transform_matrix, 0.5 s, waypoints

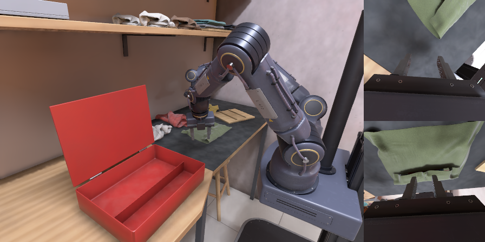R 515 -83 85, -43 4 -90, -10 -100 0, 33. L 432 120 69, 8 -31 -95, -83 -55 11, 58. Base. Camera 57 845 471, 51 -77 -38, -83 -56 2
right matrix: 0.896 -0.098 -0.434 0.515 -0.089 -0.995 0.041 -0.083 -0.436 0.002 -0.900 0.085; gripper: 0.033
left matrix: 0.556 -0.827 0.081 0.432 -0.776 -0.552 -0.306 0.120 0.298 0.107 -0.949 0.069; gripper: 0.058
base: 0.000 0.000 0.000

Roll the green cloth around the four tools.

right matrix: 0.895 -0.099 -0.435 0.515 -0.089 -0.995 0.042 -0.083 -0.437 0.001 -0.900 0.085
left matrix: 0.227 -0.974 0.005 0.446 -0.835 -0.197 -0.513 0.105 0.500 0.113 -0.858 0.045; gripper: 0.069
